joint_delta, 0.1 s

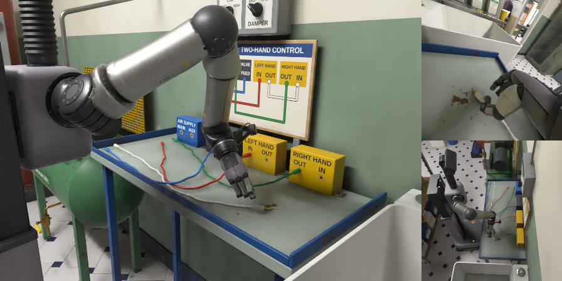R joints 143 45 5 126 84 81 26, 349 -371 39, 31 -36 -88, -76 -65 -1, 8, tips 15 24 91, 15 54 92, 5 37 63, -8 33 56. Torso joints 699. Base. Camera -270 -772 386, 73 63 -27, 66 -75 1

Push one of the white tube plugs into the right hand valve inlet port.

R470500508488516502530499t500500500i500500500m500500500r500500500
